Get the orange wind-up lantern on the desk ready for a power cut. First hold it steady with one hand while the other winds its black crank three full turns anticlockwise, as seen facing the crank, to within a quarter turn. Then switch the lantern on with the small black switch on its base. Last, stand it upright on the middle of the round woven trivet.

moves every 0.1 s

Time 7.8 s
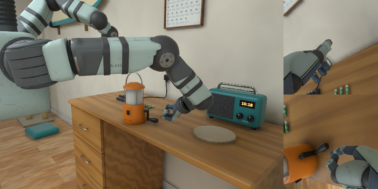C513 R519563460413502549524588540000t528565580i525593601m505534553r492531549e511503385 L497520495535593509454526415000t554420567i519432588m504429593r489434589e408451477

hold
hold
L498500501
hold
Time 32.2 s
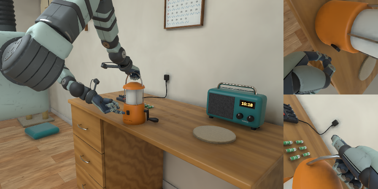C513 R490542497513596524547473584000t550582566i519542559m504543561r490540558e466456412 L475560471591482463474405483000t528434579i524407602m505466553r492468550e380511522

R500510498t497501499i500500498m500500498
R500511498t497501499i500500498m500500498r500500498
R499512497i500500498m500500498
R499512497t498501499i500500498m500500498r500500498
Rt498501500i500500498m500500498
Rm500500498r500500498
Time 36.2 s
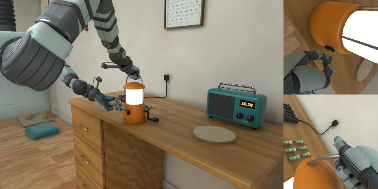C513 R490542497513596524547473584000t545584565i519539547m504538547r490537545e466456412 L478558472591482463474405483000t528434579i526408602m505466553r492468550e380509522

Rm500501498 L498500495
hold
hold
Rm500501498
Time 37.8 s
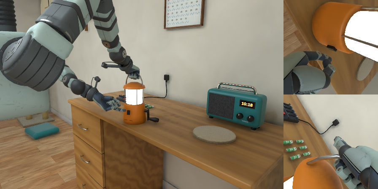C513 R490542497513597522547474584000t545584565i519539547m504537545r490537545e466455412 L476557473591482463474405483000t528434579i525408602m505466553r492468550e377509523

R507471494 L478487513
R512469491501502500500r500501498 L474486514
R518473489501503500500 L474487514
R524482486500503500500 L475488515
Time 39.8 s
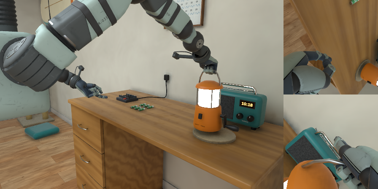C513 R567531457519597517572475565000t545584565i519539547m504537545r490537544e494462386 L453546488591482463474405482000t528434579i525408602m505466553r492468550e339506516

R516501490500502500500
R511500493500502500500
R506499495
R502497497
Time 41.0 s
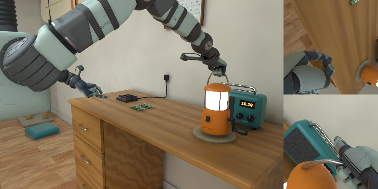C513 R575532453519597516574476563000t545584565i519539547m504537545r490537544e497466386 L453546488591482463474405482000t528434579i525408602m505466553r492468550e338506515

L498499499
hold
R498498499
R499501499501500499500
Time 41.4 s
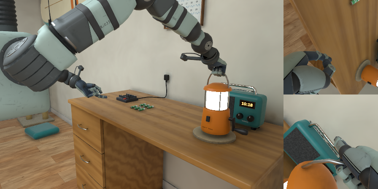C513 R575532453519597516574475563000t545584565i519539547m504537545r490537544e497466386 L453546488591482463474405482000t528434579i525408602m505466553r492468550e338506515

R499504500
R499505500
R499505500
R499505500
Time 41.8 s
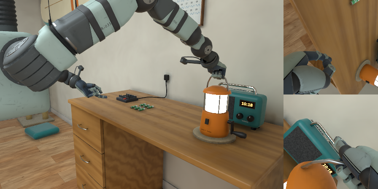C513 R575535454519597516574475563000t545584565i519539547m504537545r490537544e498467386 L453546488591482463474405482000t528434579i525408602m505466553r492468550e338506515

R498504499r499501498
R498503499500500500500
hold
Rr500501498
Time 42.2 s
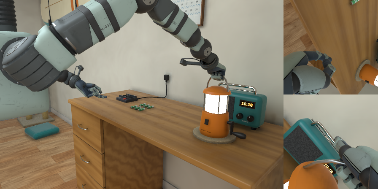C513 R575537454520597517574474562000t545584565i519539547m504537545r489536543e498468386 L453546488591482463474405482000t528434579i525408602m505466553r492468550e338506515

hold
R499502499t501500500i500500501m500500501r500500501
R500502499t504498501i499500516m500499518r501499518
Rt507497501i499514534m500513539r500513538
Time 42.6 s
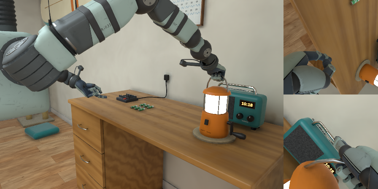C513 R575537454520597517574474562000t546584566i519538550m504536548r490535546e498468387 L453546488591482463474405482000t528434579i525408602m505466553r492468550e338506515

R501499500t508496501i500526536m500532545r499530543
Ri501526525m500531530
R500499500i501517510m500520511
R500499500i501510504m500511503r500509502
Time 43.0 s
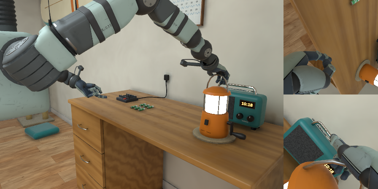C513 R575537454520597517574474563000t553580567i519562587m504564591r489563588e499468387 L453546488591482463474405482000t528434579i525408602m505466553r492468550e338506515

R500499500
R500494500
R501482499i500501500
R500468499
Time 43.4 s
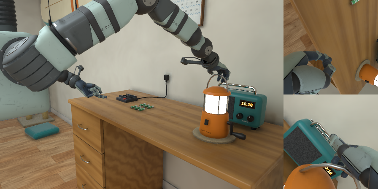C513 R576534455520597517574474563000t554580567i520568588m504570593r489566589e498467387 L453546488591482463474405482000t528434579i525408602m505466553r492468550e338506515

R499456498
R492455493
R479465481
R470478473
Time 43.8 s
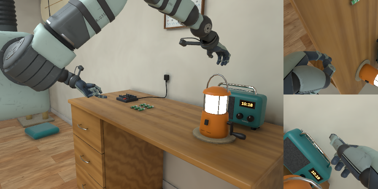C513 R573519453520597517574474563000t554580567i520568588m504570593r489566589e492458382 L453546488591482463474405482000t528434579i525408602m505466553r492468550e338506515

R470488472e484479469
R474495477
R481498483
R488498489
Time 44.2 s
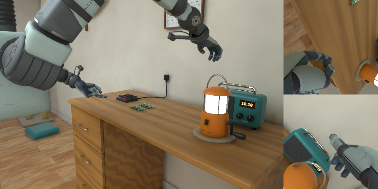C513 R561514442520596517573474563000t554580567i520568588m504570593r489566589e485450370 L453545488591482463474405482000t528434579i525408602m505466553r492468550e338506515

R494499495
hold
hold
hold
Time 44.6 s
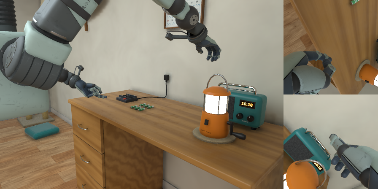C513 R559514441520597517574474563000t554580567i520568588m504570593r489566589e484449369 L453546488591482463474405482000t528434579i525408602m505466553r492468550e338506515

hold
hold
R500499498
hold
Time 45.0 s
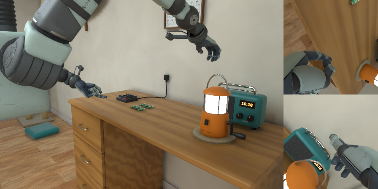C513 R559514441520597517574474563000t554580567i520568588m504570593r489566589e484449369 L453546488591482463474405482000t528434579i525408602m505466553r492468550e338506515

hold
hold
hold
hold
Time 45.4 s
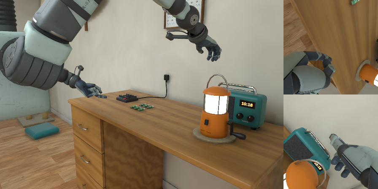C513 R559514440520597517574474563000t554580567i520568588m504570593r489566589e484449369 L453546488591482463474405482000t528434579i525408602m505466553r492468550e338506515

hold
hold
hold
hold
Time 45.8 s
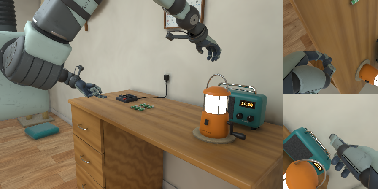C513 R559514441520597517574474563000t554580567i520568588m504570593r489566589e484449369 L453546488591482463474405482000t528434579i525408602m505466553r492468550e338506515

hold
hold
hold
hold
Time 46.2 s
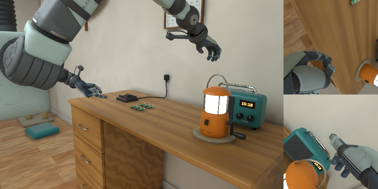C513 R559514441520597517574474563000t554580567i520568588m504570593r489566589e484449369 L453546488591482463474405482000t528434579i525408602m505466553r492468550e338506515

hold
hold
hold
hold
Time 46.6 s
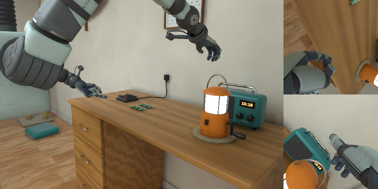C513 R559514441520597517574474563000t554580567i520568588m504570593r489566589e484449369 L453546488591482463474405482000t528434579i525408602m505466553r492468550e338506515

done
